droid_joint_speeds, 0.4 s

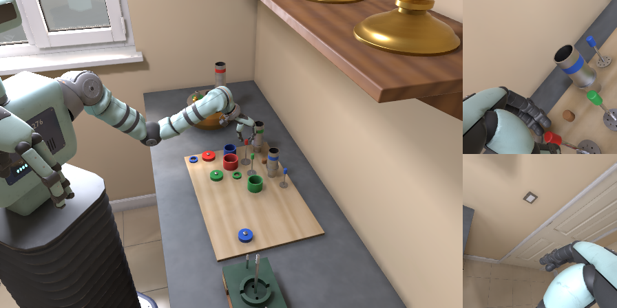R joints 124 67 -70 70 135 -121 73, 497 -261 632, 0 0 -100, 100 0 0, 81, tips 13 -10 103, 18 89 104, 3 90 105. L joints 17 30 36 93 46 -103 37, 434 577 129, 0 0 -100, -82 -57 0, 20, tips 13 -23 105, 20 -56 106, 5 -55 106. Torso joints 353. Base. Camera 841 -446 920, -33 71 -62, 91 42 0

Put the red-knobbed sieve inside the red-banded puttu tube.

[0.00, 0.00, 0.00, 0.00, 0.00, 0.00, 0.00, 0.00, 0.000, 0.000, 0.000, 0.000, 0.000, 0.000, 0.000, 0.000, 0.000, -0.01, 0.00, -0.01, -0.02, -0.02, 0.05, -0.02, 1.00, 0.000, -0.012, 0.000, 0.000, 0.016, 0.000, 0.000, 0.018, 0.000, 0.000, 0.000, 0.000, 0.000]
